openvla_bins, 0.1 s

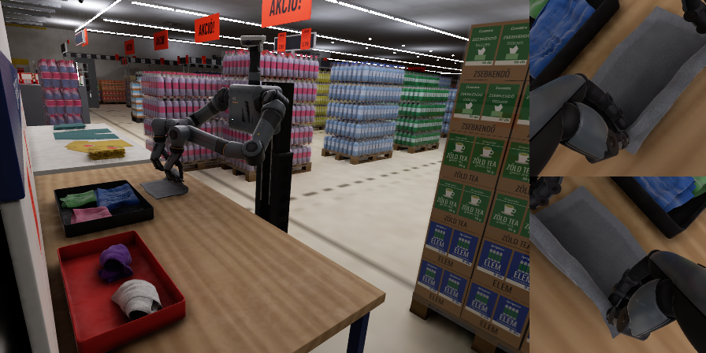R -517 -50 1635, 36 76 54, -55 64 -54, 2, tips 18 40 121, 25 58 123, 6 59 124, -13 55 121. L -409 3 1482, 37 76 54, 85 -51 14, 1, tips 18 -40 122, 24 -58 124, 6 -58 124, -13 -54 121. Base. Camera 537, 4 -96 -29

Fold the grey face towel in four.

123 131 125 131 130 122 0 128 128 128 128 128 128 128 128 128 128 128 128 123 131 125 131 130 122 0 128 128 128 128 128 128 128 128 128 128 128 128 128 128 128
